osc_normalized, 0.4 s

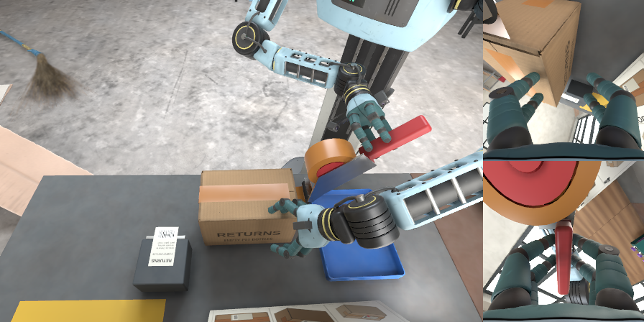R 362 206 330, 71 71 0, -52 52 -68, 15, tips 19 -15 130, 19 16 131, -19 15 131, -19 -16 131. L 575 140 165, 16 -59 -79, 65 66 -36, 67, tips 19 41 131, 19 -42 131, -19 -41 131, -19 41 131. Base. Camera 823 242 739, -45 -41 -79, -68 73 1

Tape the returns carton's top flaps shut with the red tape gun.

[-0.040, 0.037, -0.135, -0.154, -0.151, 0.005, 0.99, 0.000, 0.000, 0.000, 0.000, 0.000, 0.000, 0.000, 0.000, 0.000, 0.000, 0.000, 0.000, 0.000, 0.000, 0.000, 0.000, 0.000, 0.000, 0.06, 0.000, 0.000, 0.000, 0.000, 0.000, 0.000, 0.000, 0.000, 0.000, 0.000, 0.000, 0.000, 0.000, 0.000, 0.000]
